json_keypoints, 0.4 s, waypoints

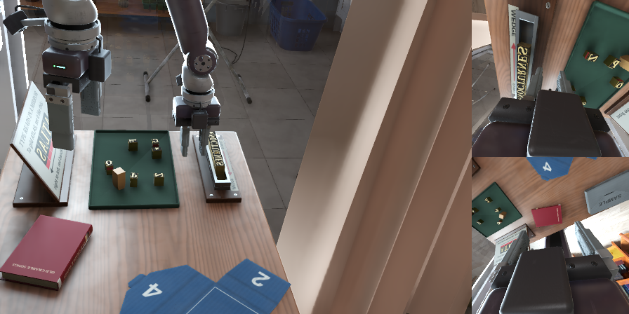R 349 -23 1088, 0 0 -100, 0 -100 0, 94. L 466 335 847, 1 0 -100, -93 -37 -1, 31. Base. Camera 619 -662 1485, -5 84 -54, 99 13 12
{"right": {"points": [349.5, -22.9, 1207.9, 349.2, 33.9, 1087.8, 349.2, -80.1, 1088.0]}, "left": {"points": [465.5, 335.1, 966.8, 442.5, 325.9, 846.6, 490.0, 345.0, 847.0]}, "base": [0.0, 0.0, 0.000]}

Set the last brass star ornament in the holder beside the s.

{"right": {"points": [349.3, -22.9, 1208.0, 349.1, 33.9, 1087.9, 349.1, -80.1, 1088.0]}, "left": {"points": [376.8, 361.1, 951.3, 354.1, 349.5, 831.3, 399.7, 372.7, 831.4]}}
